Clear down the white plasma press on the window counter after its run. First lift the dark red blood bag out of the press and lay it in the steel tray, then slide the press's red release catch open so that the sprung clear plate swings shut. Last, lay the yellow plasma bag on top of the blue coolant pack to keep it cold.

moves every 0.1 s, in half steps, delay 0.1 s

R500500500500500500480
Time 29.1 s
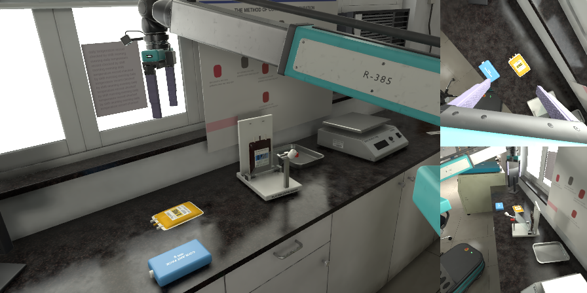C520 R459556473500600500518500598128e479493459

R511504509500498500500
R527512524502494501465
R547520543504490500500
R566528560506486500460
R577532571506484500472
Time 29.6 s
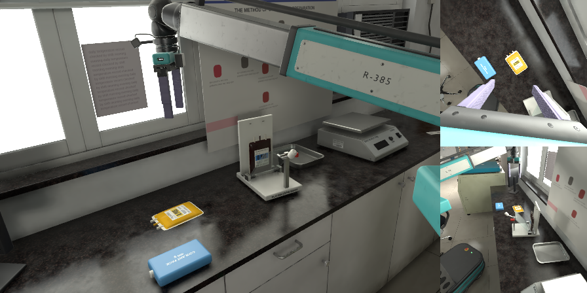C520 R466559480500600502513498599094e484495462

R580534572506482500475
R578534572506482500500
R579534570509484499485
R580532572509484499500
R581532571509484499484
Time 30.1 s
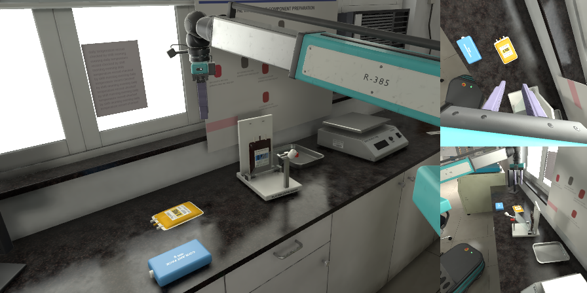C520 R488568498498600508497492600047e504503474

R581532571509484499500
R581532571509484499500
R583528571509484499500
R583526571509484499500
R581526571509482499500
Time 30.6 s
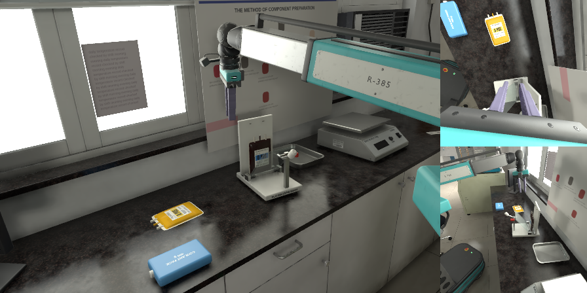C520 R509576517497599515482485597031e524511485

R581526571510482502500
R580528572510482502500
R578534572508482501500
R567548569508482501500
R554564564507484503500
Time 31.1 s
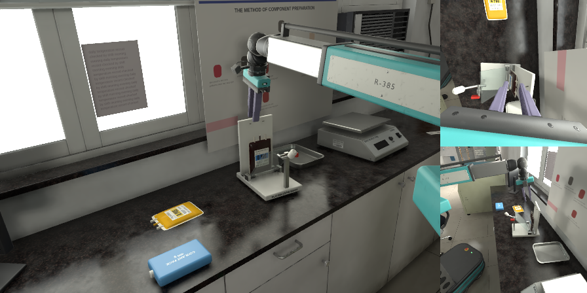C520 R531585536492597521467477592031e545519497

R536572548506488502500
R516570530
R503554514
R500532506501500498500
R499512502
